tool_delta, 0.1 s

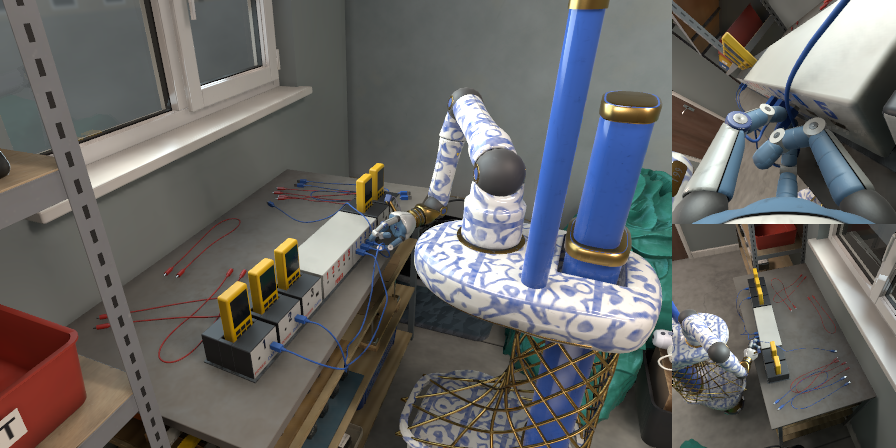R 82 689 1198, -83 13 -54, -6 95 32, 12, tips 0 -5 143, -18 -10 95, -8 15 147. Base. Camera 1501, -2 47 88, 100 4 0

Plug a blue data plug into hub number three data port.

R504501503499501499499t500518487i500500500m512477490 B500500500
